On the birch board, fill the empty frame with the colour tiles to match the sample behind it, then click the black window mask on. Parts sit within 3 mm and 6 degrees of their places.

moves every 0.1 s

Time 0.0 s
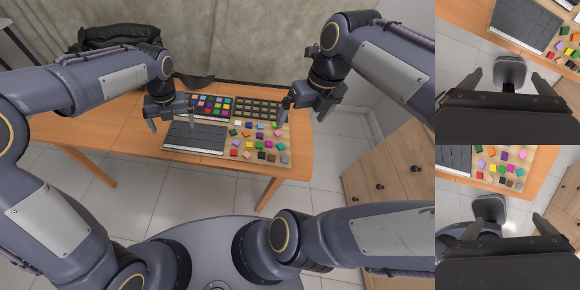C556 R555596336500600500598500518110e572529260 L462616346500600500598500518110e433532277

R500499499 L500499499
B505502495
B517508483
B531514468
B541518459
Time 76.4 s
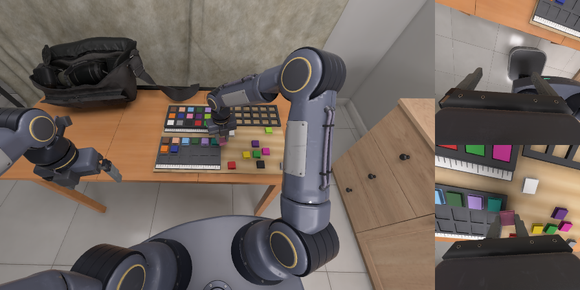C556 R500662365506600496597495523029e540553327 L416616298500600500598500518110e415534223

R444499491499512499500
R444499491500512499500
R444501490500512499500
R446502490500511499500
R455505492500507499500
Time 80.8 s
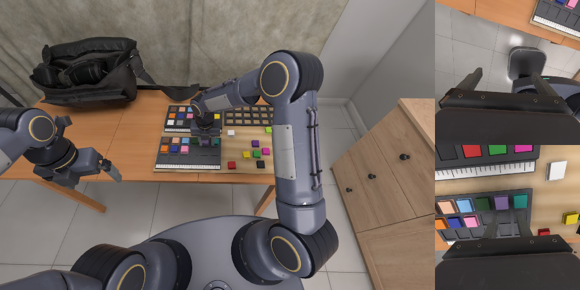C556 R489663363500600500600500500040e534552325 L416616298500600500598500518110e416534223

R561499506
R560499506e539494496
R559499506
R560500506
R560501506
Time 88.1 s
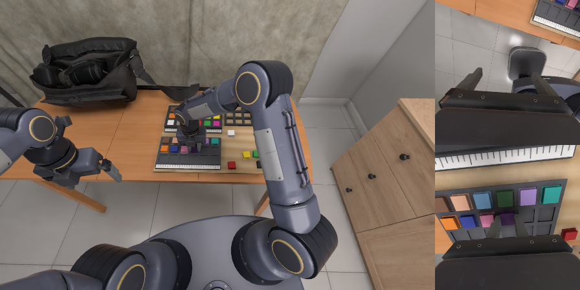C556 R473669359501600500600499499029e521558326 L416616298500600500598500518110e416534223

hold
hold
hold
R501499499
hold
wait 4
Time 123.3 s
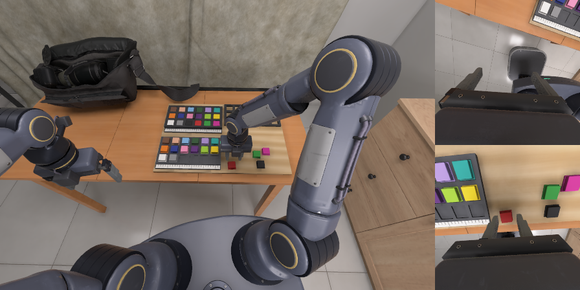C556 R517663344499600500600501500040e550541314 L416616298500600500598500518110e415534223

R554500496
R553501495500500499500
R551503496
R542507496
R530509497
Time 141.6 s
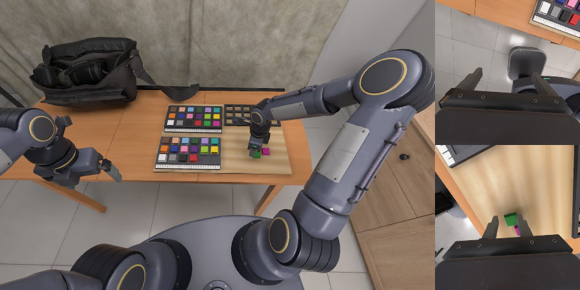C556 R536664355500600500525500597040e573548315 L416616298500600500598500518110e415534223

R517508501500482500500
R509506500500489500500
R503501499500496500500
hold
hold
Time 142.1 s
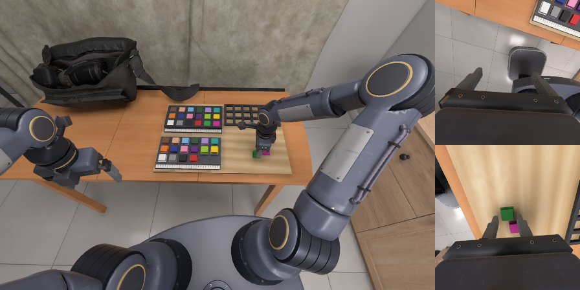C556 R541666355500600499508501600040e576550315 L416616298500600500598500518110e415534223

R500500499
hold
hold
R499500499
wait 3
R500505499
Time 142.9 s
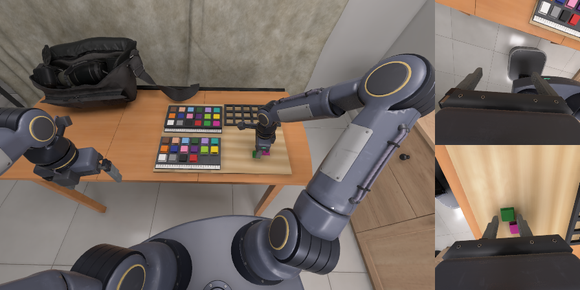C556 R540666355500600499508501600040e576550316 L416616298500600500598500518110e415534223

R500510499501501500500
R500512499
R501509500
R501505500
hold
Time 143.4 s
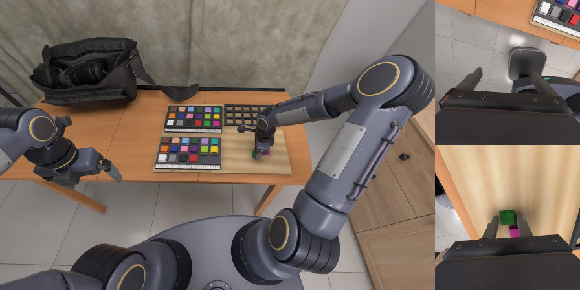C556 R541671355500600500509500600040e575552318 L416616298500600500598500518110e415534223

R500500499
R500499499500500500460
hold
hold
hold
hold
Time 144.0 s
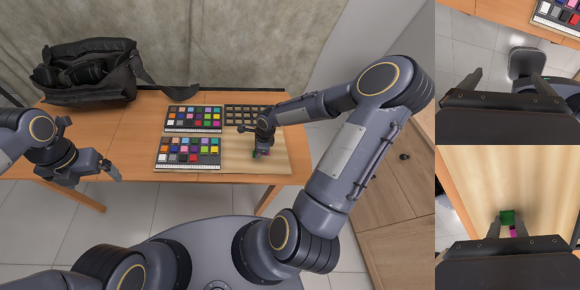C556 R541671355500600500509500600029e575553319 L416616298500600500598500518110e415534223

hold
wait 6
R499489499
R497479499500501500500
R490478498500508499500
R482484497500515499500
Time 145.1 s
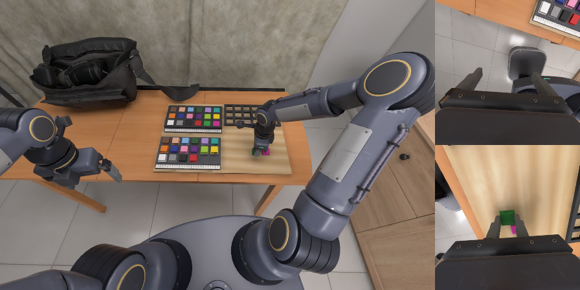C556 R538664355500600500516500599029e575549315 L416616298500600500598500518110e415534224

R476490497499518498500
R474493496499518498500
R473496496500519499500
R473497496500519499500
R474499496500519499500
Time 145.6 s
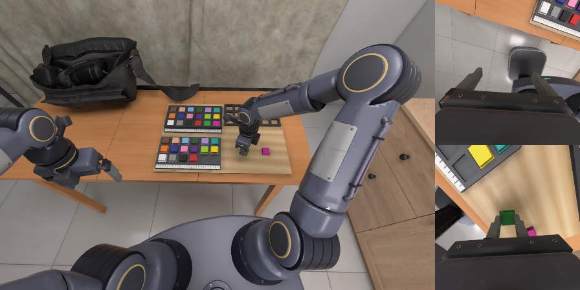C556 R524662353503600499548500588029e565547318 L416616298500600500598500518110e415534223

R474499496500519499500
R474499496500518499500
R473499496500518499500
R474500496500519498500
R474500496500519499500
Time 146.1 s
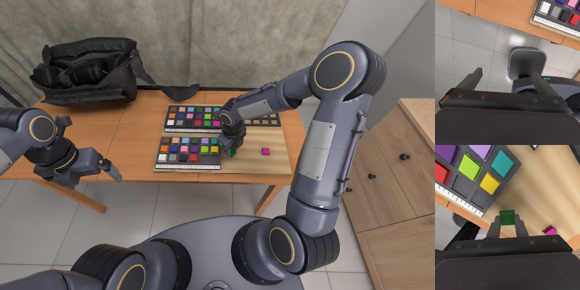C556 R511662351505600498574498567029e554547321 L416616298500600500598500518110e415534223

R474499496500519499500
R474499496500519499500
R473499496500518499500
R474500496500518499500
R473500496500519499500e479505504
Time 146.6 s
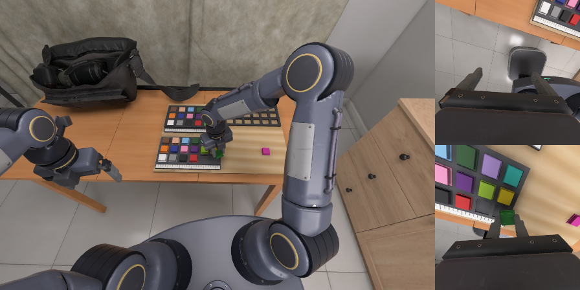C556 R497662349506600496592496539029e542548322 L416616298500600500598500518110e416534223

R474501496500519499500
R474501495500518499500
R475502495500518498500
R480504497500519498500
R486505498500518499500
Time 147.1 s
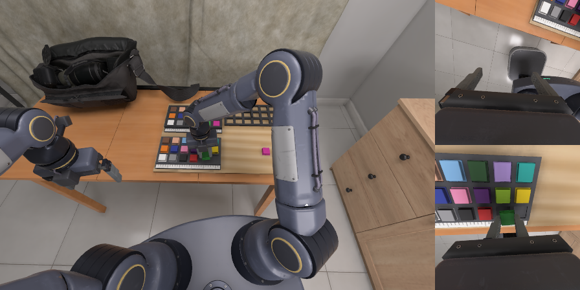C556 R485664348508599493600493506029e530551323 L417616298500600500598500518110e416534223

R493504498500511500500
R498501499
hold
R501499499500500500500
R501500499
R501506499
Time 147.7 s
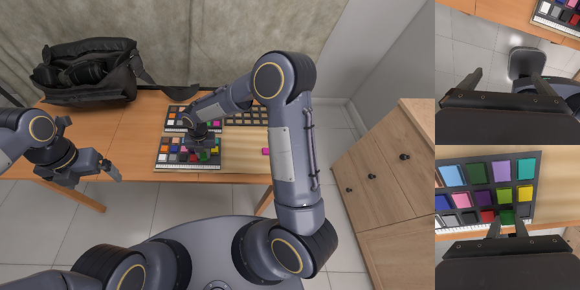C556 R484665347507599493600493500029e528551323 L416616298500600500598500518110e416534223

R501511500
R499510501
R498505502502501502500
R499503500505501505500
R501503499507500507500
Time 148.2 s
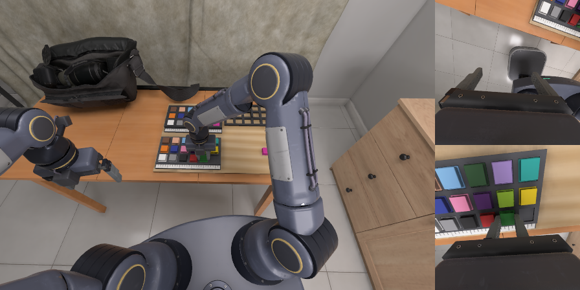C556 R483669348503600497600497499029e527552324 L416616298500600500598500518110e416534223

R501502499505499505500
hold
hold
R501499499500500500510
R501499499500500500506
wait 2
